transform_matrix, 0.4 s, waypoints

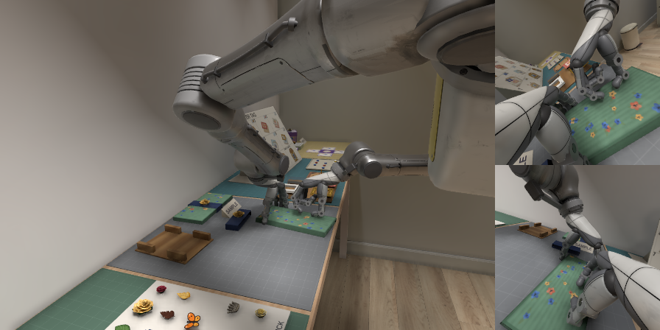R 459 -284 21, 9 35 -93, 98 11 14, 12, tips 16 31 122, 18 71 124, 7 47 80, -11 44 71. L 551 -254 15, 0 -2 -100, -7 100 -2, 104, tips 9 7 133, 25 -114 134, 8 -115 133, -10 -115 130. Camera 97 541 426, 55 -79 -27, -83 -56 -4
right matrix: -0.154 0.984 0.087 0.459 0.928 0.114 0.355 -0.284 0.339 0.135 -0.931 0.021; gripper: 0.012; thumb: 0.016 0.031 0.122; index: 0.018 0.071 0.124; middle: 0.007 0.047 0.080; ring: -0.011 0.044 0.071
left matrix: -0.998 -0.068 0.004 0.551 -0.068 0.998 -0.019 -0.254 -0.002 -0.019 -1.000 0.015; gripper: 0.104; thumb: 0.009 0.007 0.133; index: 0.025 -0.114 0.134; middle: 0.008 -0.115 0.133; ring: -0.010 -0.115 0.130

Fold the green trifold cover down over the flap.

right matrix: -0.154 0.984 0.086 0.459 0.928 0.114 0.355 -0.284 0.339 0.135 -0.931 0.021; thumb: 0.016 0.030 0.123
left matrix: -0.998 -0.067 0.000 0.550 -0.067 0.997 -0.037 -0.253 0.002 -0.037 -0.999 0.013; gripper: 0.090; thumb: 0.004 -0.015 0.134; index: 0.024 -0.101 0.137; middle: 0.008 -0.109 0.134; ring: -0.010 -0.111 0.131
